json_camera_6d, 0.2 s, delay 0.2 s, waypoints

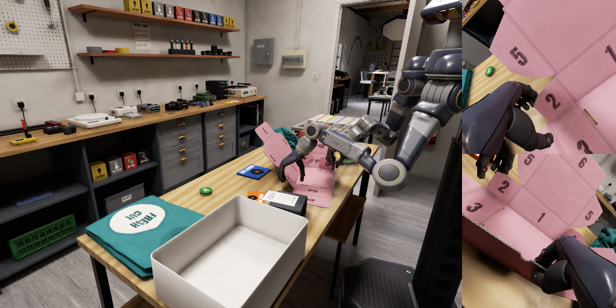R 504 55 1263, 1 95 32, -93 -12 36, 0, tips 15 39 123, 22 50 125, 4 51 124, -12 51 121, -28 51 109. L 268 105 1127, 16 95 26, 88 -2 -47, 60, tips 15 -9 124, 21 -84 125, 4 -84 125, -13 -85 121, -28 -87 109. Base. Camera 1336, -1 -94 -33
{"right": {"position": [0.504, 0.055, 1.263], "rotation": [-0.375, 0.300, -0.877, -0.927, -0.115, 0.357], "gripper": 0.000, "thumb": [0.015, 0.039, 0.123], "index": [0.022, 0.050, 0.125], "middle": [0.004, 0.051, 0.124], "ring": [-0.012, 0.051, 0.121], "little": [-0.028, 0.051, 0.109]}, "left": {"position": [0.268, 0.105, 1.127], "rotation": [0.437, -0.308, 0.845, 0.885, -0.022, -0.466], "gripper": 0.060, "thumb": [0.015, -0.009, 0.124], "index": [0.021, -0.084, 0.125], "middle": [0.004, -0.084, 0.125], "ring": [-0.013, -0.085, 0.121], "little": [-0.028, -0.087, 0.109]}, "base": [0.000, 0.000, 0.000]}

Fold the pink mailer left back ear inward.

{"right": {"position": [0.503, 0.061, 1.266], "rotation": [-0.391, 0.305, -0.868, -0.920, -0.120, 0.372], "gripper": 0.000, "thumb": [0.018, 0.065, 0.112], "index": [0.019, 0.032, 0.116], "middle": [0.005, 0.046, 0.121], "ring": [-0.012, 0.048, 0.119], "little": [-0.026, 0.050, 0.109]}, "left": {"position": [0.299, 0.082, 1.124], "rotation": [0.595, -0.279, 0.754, 0.797, 0.077, -0.600], "gripper": 0.060, "thumb": [0.014, -0.009, 0.124], "index": [0.021, -0.084, 0.125], "middle": [0.004, -0.084, 0.125], "ring": [-0.013, -0.085, 0.121], "little": [-0.028, -0.087, 0.109]}, "base": [0.000, 0.000, 0.000]}
